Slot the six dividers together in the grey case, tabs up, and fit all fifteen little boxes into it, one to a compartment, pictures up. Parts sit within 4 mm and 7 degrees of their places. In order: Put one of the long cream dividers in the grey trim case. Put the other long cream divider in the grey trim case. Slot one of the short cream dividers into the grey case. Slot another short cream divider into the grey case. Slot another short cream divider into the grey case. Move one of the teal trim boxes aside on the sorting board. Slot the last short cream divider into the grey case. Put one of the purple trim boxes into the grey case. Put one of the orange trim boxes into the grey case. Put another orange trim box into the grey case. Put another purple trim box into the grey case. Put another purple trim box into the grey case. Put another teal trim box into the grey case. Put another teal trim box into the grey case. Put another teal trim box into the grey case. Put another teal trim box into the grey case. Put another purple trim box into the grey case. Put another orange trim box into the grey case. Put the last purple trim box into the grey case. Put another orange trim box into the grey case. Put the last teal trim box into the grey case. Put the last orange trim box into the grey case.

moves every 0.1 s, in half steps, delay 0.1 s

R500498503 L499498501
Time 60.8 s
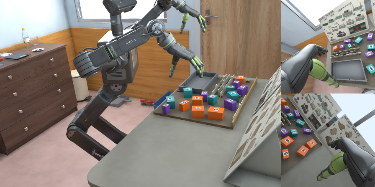C524 R538605512500600501599500488096t515488623i521606624m504606625r487607622l472604602e443582503 L563583613501600500401500513096t515512623i521394624m504394625r487393622l472396602e537553692

B500500496
B500500485
B500500470
L497498503 B500500456
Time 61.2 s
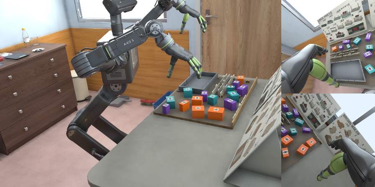C524 R534606510500600501599501485096t515488623i521606624m504606625r487607622l472604602e441582503 L562583610500600500401500516096t515512623i521394624m504394625r487393622l472396602e538553690

R496496502 B500500446
B500500437
B500500430
B500500428
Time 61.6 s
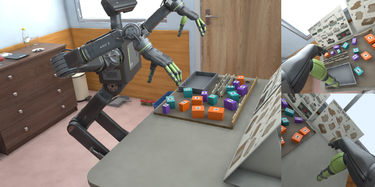C524 R511605498500600501595501468096t515488623i521606624m504606625r487607622l472604602e420582508 L557583592500600500405500533096t515512623i521394624m504394625r487393622l472396602e546553677

B500500429
B500500433
B500500439
B500500448
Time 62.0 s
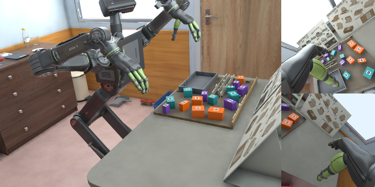C524 R482605490500600501586500448096t515488623i521606624m504606625r487607622l472604602e394582519 L546583573501600500414500552096t515512623i521394624m504394625r487393622l472396602e554553657

B500500461
B500500474
B500500489
hold
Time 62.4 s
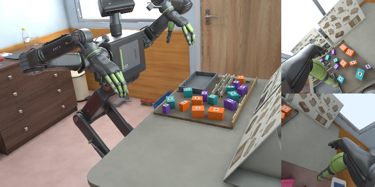C524 R466605489500600501580500440096t515488623i521606624m504606625r487607622l472604602e380582528 L539583564501600500420500561096t515512623i521394624m504394625r487393622l472396602e556553645

hold
B500500499
Li501500500r500507501l500501501
Li502500500m501500500r500533498l502518507
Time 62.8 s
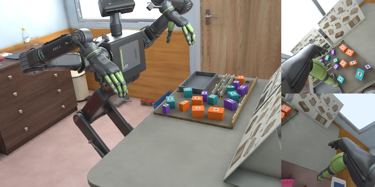C524 R466605489500600501580501440096t515488623i521606624m504606625r487607622l472604602e380582528 L539583564501600500421500561096t515512623i521394624m504394625r487393622l472396602e556553644

Lm502500500r502562474l505549500
Li502500500r502556453l507563474
Lr503532451l505545454
Lr502508471l503517458
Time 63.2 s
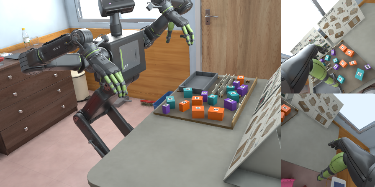C524 R466605489500600501580501440096t515488623i521606624m504606625r487607622l472604602e380582528 L539583564501600500421500561096t515512623i523395624m506394625r490458588l477455592e556553644

Lr500501490
Ll501500496
L506502500t500490501i500514501m500511500r500499496l500500498
L518510492t500488501i500515501m500512500
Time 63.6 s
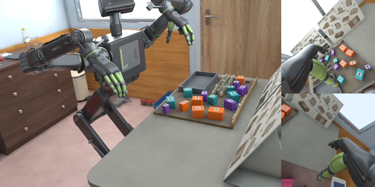C524 R466605489500600501580501440096t515488623i521606624m504606625r487607622l472604602e380582528 L539583563501600500421500561096t515512623i524395624m506394625r490461570l479462562e556553644

L539522481499498499500t500487501i500513500m500512500l500499498
L565540468497496497500t500488500i500511500m500512500
L586556457497494497500t500487500i500512500m500512500
L598568449497494497500t500488500i500512500m500512500e519542477
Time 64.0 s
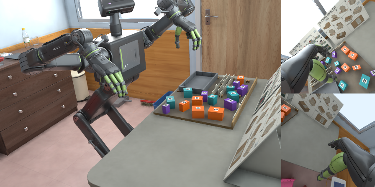C524 R466605489500600501580500440096t515488623i521606624m504606625r487607622l472604602e380582528 L549590558502600499419502559068t515496624i524414626m506411625r490460566l479461560e558557642

L600574448498496496500t500488500i500512500m500512500
L600580448497496494500t500489500i500512500m500512500
L596586449496494496500t500490500i500512500m500512500
L591588451496494496500t500491500i500511500m500512500
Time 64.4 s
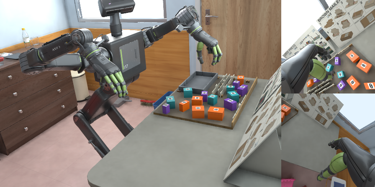C524 R466605489500600501580501440096t515488623i521606624m504606625r487607622l472604602e380582528 L571607546504600498417504556039t515481624i524429626m506426625r490460566l479461560e563568637

L589592454496496496500t500490500i500506500m500511500e502560459
L584600455t500490500i500504500m500505500e497562459
L575600460497498497500t500496500m500504500
L564598466497496497500t500499500m500501500
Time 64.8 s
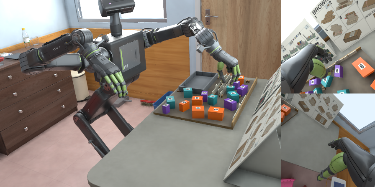C524 R466605488500600501580501440096t515488623i521606624m504606625r487607622l472604602e380582529 L591628535505600497416506554018t515470625i524438626m506437626r490460566l479461560e564582628

L546584477t500497499i499503499m500504499r500500499l500500499
L525558488497498497500t500498500i500501500m500501500r499500500l501500500
L510532495r499500500
L503512500i500499500r500500501
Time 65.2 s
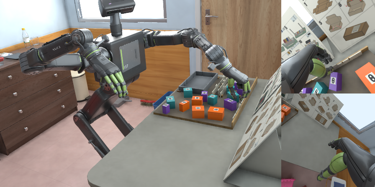C524 R466605488500600501580501440096t515488623i521606624m504606625r487607622l472604602e380582529 L600645530507600496415508552013t515468624i524440625m506440625r490460566l479461559e561595621

hold
hold
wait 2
L499496504
L497496506
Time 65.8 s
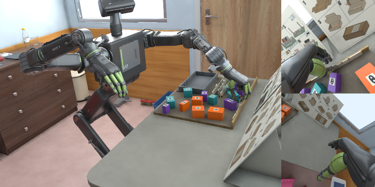C524 R466605488500600501580501440096t515488623i521606624m504606625r487607622l472604602e380582529 L600646530507600496415508552014t515468625i523439625m506439626r490460567l479461560e561596621

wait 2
L500496503
hold
L500502503
L504516501
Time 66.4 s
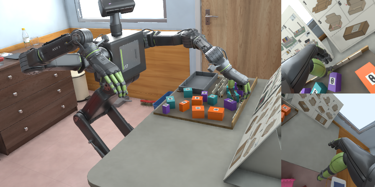C524 R466605489500600501580501440096t515488623i521606624m504606625r487607622l472604602e380582529 L600645530507600496415508552014t515468625i523439625m506439626r490460567l479461560e561596621

L506526500t500499500
L503528500
L499520501t500494500i500504500m500505500
L497510506
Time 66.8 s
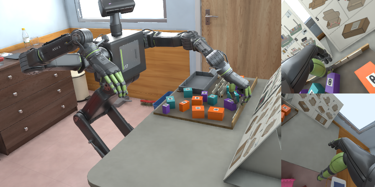C524 R466605488500600501580501440096t515488623i521606624m504606625r487607622l472604602e380582529 L601650529507600496415508552013t515467625i523439625m506439626r490460567l479461560e561599620

L497502506t500495500i500504500m500506500
Lt500495500i500505500m500506500
Lt500495500m500505500
Lt500498500i500505500m500501499
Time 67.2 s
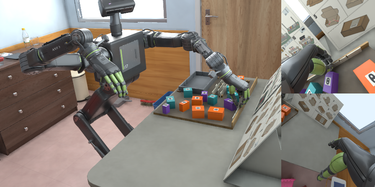C524 R466605489500600501580501440096t515488623i521606624m504606625r487607622l472604602e380582529 L600652530507600496415508552002t515462625i523444625m506445626r490460567l479461560e561599621

Lt500496499i500501500m500502499r500500499
L500490503t500492497i499502499m500504498r500500498l500500499
L500476503t501487495i499504498m500507497r500500497l500500497e497484497
L497454506500504500500t501488496r500500497e500468506
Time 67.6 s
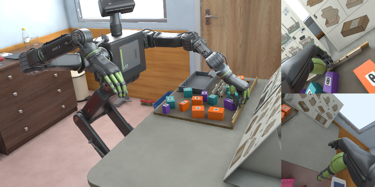C524 R466605489500600501580501440096t515488623i521606624m504606625r487607622l472604602e380582529 L600652530507600496415508552000t515461625i524446626m506446626r490460566l479461559e561599620

L495434512500510500500i499505498r500500497l501500497
L493432529503524500500r500500497l501499497
L487448553504548501500r500500497
L481470574504568501500
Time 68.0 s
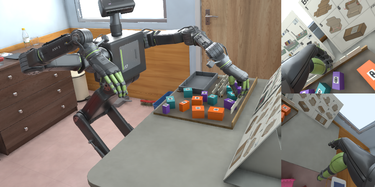C524 R466605488500600501580500440096t515488623i521606624m504606625r487607622l472604602e380582529 L599640532507600496420508560000t515460625i523446625m507447626r490460562l479461556e564592625

L477488587504578501500r500500497l500500498
L473496589504582501500e541516606
L471498590506584503500
L471498588506584503500r500499498l500499498
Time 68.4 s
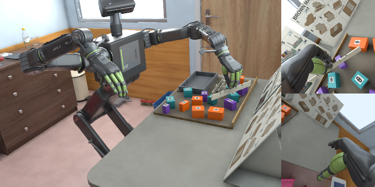C524 R466605489500600501580501440096t515488623i521606624m504606625r487607622l472604602e380582529 L594636550505600497463504593000t515460625i523446625m507447626r490460559l479460553e576592649

L473500589503584503500
L473500589503586503500
L473500589504586504500r499499499l500499499
L471500590504586504500e501516525
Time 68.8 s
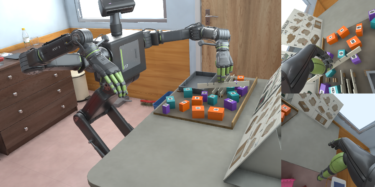C524 R466605489500600501580501440096t515488623i521606624m504606625r487607622l472604602e380582528 L588636568503600498525501597000t515460625i523446625m507447626r490459557l479459551e579599664

L473500589503584506500e501512517
L473498589503584506500r500498499e498510511
L471500590503584506500e500508508
L471498590502584504500e500506508
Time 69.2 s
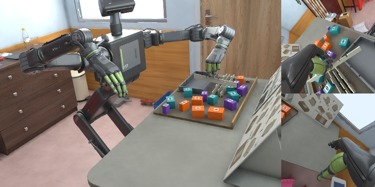C524 R466605489500600501580500440096t515488623i521606624m504606625r487607622l472604602e380582528 L582636587500600499578500563000t515460625i523446625m507447626r490458556l478458551e579602669

L471498590502586504500e500504508
L473500592502586504500e500502511
L473502589502586504500e499480516
L474502585500580506500e498462523
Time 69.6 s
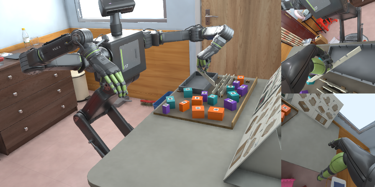C524 R466605489500600501580501440096t515488623i521606624m504606625r487607622l472604602e380582528 L576636607498600500600502504000t515460625i523446625m507447626r490457556l478458551e579603672

L478504575500568506500e496456528
L481512559502552504500e495466523
L487516537503534503500e498482509
L495516520501518501500e499494504
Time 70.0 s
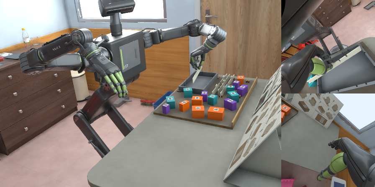C524 R466605489500600501580501440096t515488623i521606624m504606625r487607622l472604602e380582528 L570638622496600501589504455000t515460625i523446625m507447626r490457556l478458551e578595678

hold
hold
hold
hold
L497500503500502503500
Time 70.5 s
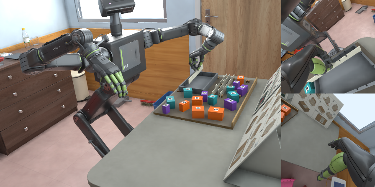C524 R466605489500600501580501440096t515488623i521606624m504606625r487607622l472604602e380582528 L570640624495600502585505448000t515460625i523446625m507447626r490457556l478458551e578594678

L496502504502504504500e500496497
L496504504500504503500e499488499
L497506503500504503500e499490499
L497514503e500500497
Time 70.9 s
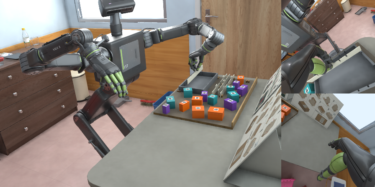C524 R466605489500600501580501440096t515488623i521606624m504606625r487607622l472604602e380582528 L569641625493600503584507446000t515460625i523446625m507447626r490457556l478458551e578593678

L499522501
L500522503
L500514503
L500510503
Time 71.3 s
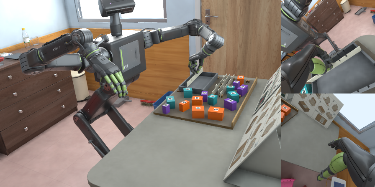C524 R466605489500600501580501440096t515488623i521606624m504606625r487607622l472604602e380582528 L569645625492600503583508445000t515460625i523446625m507447626r490457556l478458551e578594677

L500508503
L500506503
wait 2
L500506503t502483493i499507497m499509495r500500501l500500501
L500508503t503476489i498511495m499513493
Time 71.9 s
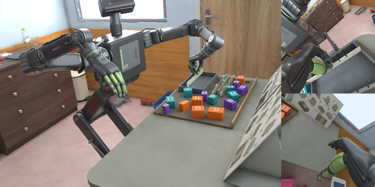C524 R466605489500600501580500440096t515488623i521606624m504606625r487607622l472604602e380582528 L569646625493600503583508445000t515460625i523446625m507447626r490457556l478458551e578595677

L500512503t503475489
L501516501r500500499
L500522503m496513493
L500524503
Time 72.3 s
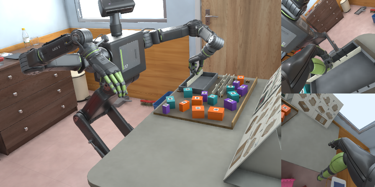C524 R466605489500600501580500440096t515488623i521606624m504606625r487607622l472604602e380582528 L569647625493600503583508445000t516459624i524446625m509447625r490457557l478458551e579595677

L500524503
L500526500
L499528501
L500528503
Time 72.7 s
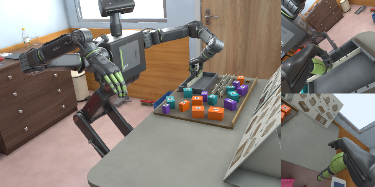C524 R466605489500600501580500440096t515488623i521606624m504606625r487607622l472604602e380582528 L569650624492600503583508445000t516459624i524447625m509447625r490457556l478458551e579597677

L502522504
Lm496512494l500500499
hold
hold
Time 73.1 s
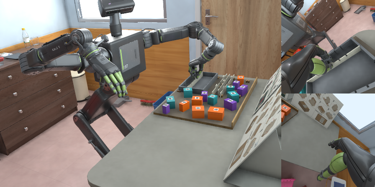C524 R466605489500600501580500440096t515488623i521606624m504606625r487607622l472604602e380582528 L569652624493600503583508445000t516459624i524447625m508447625r490457556l478458551e579598677

L500512503t502481492i498508497m500510495
L500508503t501494498i499503499m502504498
L500504503t501501500i500499500m501499500
L500502503t501503500i500497500m501497500
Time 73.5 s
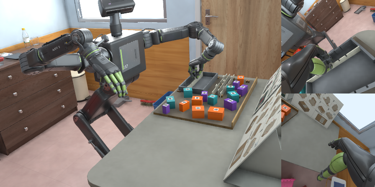C524 R466605489500600501580500440096t515488623i521606624m504606625r487607622l472604602e380582528 L569652625493600503583508445000t515460624i524446625m505447625r490457556l478458551e579598677

L500500503t500505500i500495500m500495500
L500496503t500507500i500492500m501492500r500501504l501502503
L500480503i500495500m501494500l501502505e500484494
L501464501501496499500r500502507l501501504
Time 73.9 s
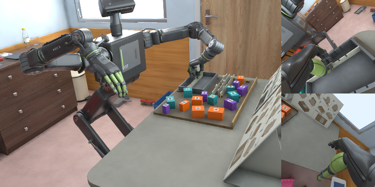C524 R466605489500600501580501440096t515488623i521606624m504606625r487607622l472604602e380582528 L569652625492600503583508445011t515466624i524440625m506440625r490458557l478459552e579598677

L507454495501480499500t500501500r500501504l501501506
L515456492503458497500
L525472488503436494500r500500502
L530488485503420494500r500500502e494494536
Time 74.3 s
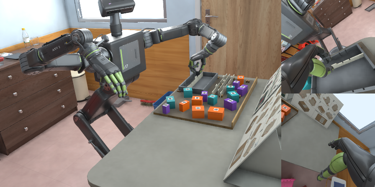C524 R466605488500600501580501440096t515488623i521606624m504606625r487607622l472604602e380582528 L571643623494600503593507465014t515468624i524439625m506438625r490459563l479461558e578594679

L532494483503414494500r500500502l500500501e493494540
L532498483503414494500r500500502e492500544
L532500483500412494500e489500550
L530498482500412494500e485498554
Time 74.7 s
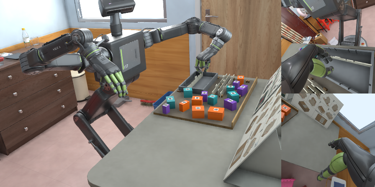C524 R466605489500600501580501440096t515488623i521606624m504606625r487607622l472604602e380582528 L578642619496600502596503529015t515468624i524439625m506438625r490459565l479461560e577593687

L529498483500414494500e484498553
L532498483500414494500e482500552
L532498483498414496500e482496546
L530498482498414496500
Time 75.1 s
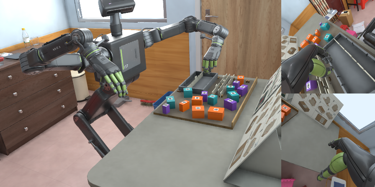C524 R466605489500600501580501440096t515488623i521606624m504606625r487607622l472604602e380582528 L585642614499600501558500582014t515468624i524439625m506438625r490459566l479461560e574593698

L530498482497412494500
L530500482496412496500
L528498482497418497500e491480513
L526498483497424497500e496474499
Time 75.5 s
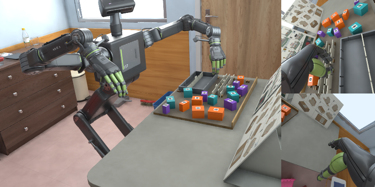C524 R466605489500600501580501440096t515488623i521606624m504606625r487607622l472604602e380582528 L592642610501600499495501600014t515468624i524439625m506438625r490459566l479461560e570591705

L525498482497424497500
L525500482496424499500e509490476
L528502482496424499500e516500465
L528506485496424499500e518496454
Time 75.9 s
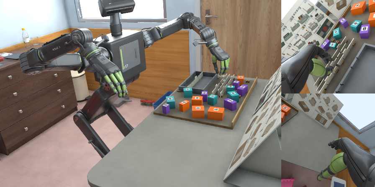C524 R466605489500600501580500440096t515488623i521606624m504606625r487607622l472604602e380582528 L598642606503600497442504582014t515468624i524439625m506438625r490459566l479461560e570587703

L523510486494436497500e515490454
L515518489497458497500
L507518495499478499500
hold
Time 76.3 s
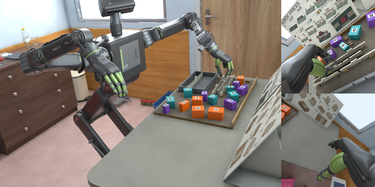C524 R466605489500600501580501440096t515488623i521606624m504606625r487607622l472604602e380582528 L603645603505600497415506552014t515468624i524439625m506438625r490459566l479461560e574586694

L500500503500498500500
hold
hold
L500512503
L500526503t500499500i500499501
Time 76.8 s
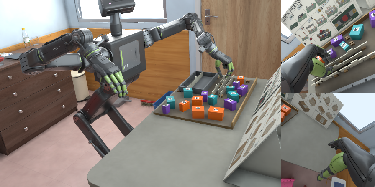C524 R466605489500600501580501440096t515488623i521606624m504606625r487607622l472604602e380582528 L603646603506600497414507550014t515468624i524439625m506438625r490459566l479461560e574586693

L500530503t500495499i499501500m500502499r500500499l500500499
L499524501t500495500i500503500m500505500r500501500l501500500
L499516501i500505500l501500500
L497508503t500497500m500504500r500500501
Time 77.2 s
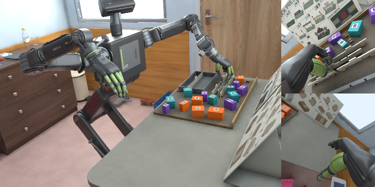C524 R466605489500600501580501440096t515488623i521606624m504606625r487607622l472604602e380582528 L603652603506600497414507550010t515464624i523439625m506440625r490459565l479461559e575589692

Lt500496500i500505500m500505500
Lt499496500i500505500m500505500
Lt499496500i500505500m500505500
Lt500499500i500503500m500501500
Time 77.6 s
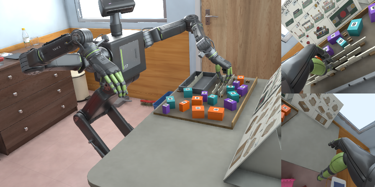C524 R466605489500600501580501440096t515488623i521606624m504606625r487607622l472604602e380582528 L603653603506600497414507550001t515461625i524445626m506445626r490460566l479461560e575589692

L500496503t501494498i499502499m500502499r500500499l500500499
L500482503t501490496i499503498m499503497r500500497l500500497
L499462501t501489496m499504497
L497438503500512500500t501489496i499505498m499506497r500500497
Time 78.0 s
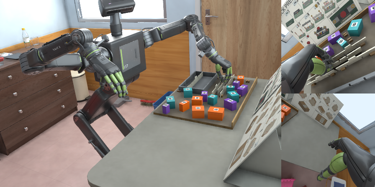C524 R466605489500600501580501440096t515488623i521606624m504606625r487607622l472604602e380582528 L603652603506600497414507550000t515460625i524446626m506446626r490460565l479461559e575589693

L495424506501528501500t501490497m500506498r500500497l501500497
L488442510504550501500e483486539
L482470513504572501500r500500497e483500542
L482488516504580501500r499500497l500500498e487514537
